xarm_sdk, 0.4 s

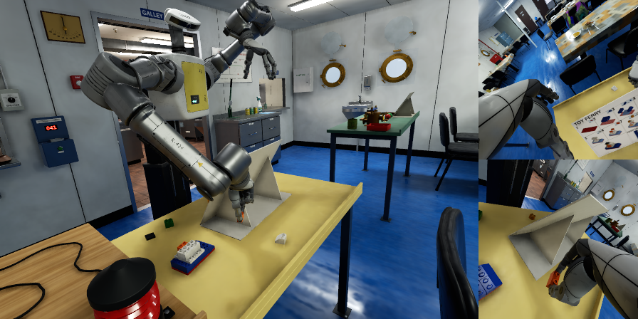R 452 -427 117, -1 2 -100, -11 99 3, 14, tips 15 28 134, 16 69 135, 7 48 67, -12 46 60. L 432 -42 542, -9 5 -99, -97 21 10, 104, tips 9 10 133, 25 -112 135, 6 -113 135, -11 -113 131. Base. Camera 683 -1054 477, -32 91 -27, 95 31 -8
right.set_servo_cartesian([452.1, -426.7, 117.0, 178.6, -0.2, -173.8])
right.set_gripper_position(118)
right.move_thumb(14.9, 28.2, 133.6)
right.move_index(16.3, 69.2, 134.9)
right.move_middle(7.2, 48.5, 67.3)
right.move_ring(-11.6, 46.3, 60.0)
left.set_servo_cartesian([432.2, -42.0, 541.7, 174.1, 1.6, -102.5])
left.set_gripper_position(850)
left.move_thumb(8.8, 9.9, 133.1)
left.move_index(24.9, -112.5, 134.8)
left.move_middle(6.5, -112.6, 135.3)
left.move_ring(-11.4, -113.2, 131.3)
base.move(0.0, 0.0, 0.0)

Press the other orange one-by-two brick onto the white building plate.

right.set_servo_cartesian([377.2, -501.8, 109.1, 178.1, -0.4, -188.0])
right.set_gripper_position(0)
right.move_thumb(18.6, 61.5, 120.9)
right.move_index(22.2, 36.7, 120.3)
right.move_middle(7.1, 48.5, 67.2)
right.move_ring(-11.6, 46.3, 59.9)
left.set_servo_cartesian([432.3, -42.2, 541.7, 174.2, 1.6, -102.5])
